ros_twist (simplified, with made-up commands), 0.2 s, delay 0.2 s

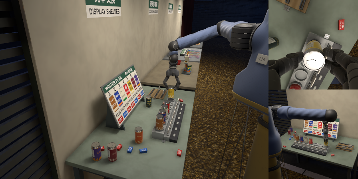R 164 -793 180, 0 -1 -100, -94 35 -1, 42, tips 0 -33 176, 15 31 178, -15 32 178. Base. Camera 997 533 797, -32 -87 -38, -94 35 -1

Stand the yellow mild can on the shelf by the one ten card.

twist: {linear: {x: 0.174, y: 0.204, z: -0.007}, angular: {x: -0.02, y: 0.01, z: -0.55}}
gripper: {position: 0.027}
thumb: {thumb_x: 0.000, thumb_y: 0.000, thumb_z: 0.000}
index: {index_x: 0.000, index_y: 0.000, index_z: 0.000}
middle: {middle_x: 0.000, middle_y: 0.000, middle_z: 0.000}
cmd_vel: {linear: {x: 0.000, y: 0.000}, angular: {z: 0.00}}
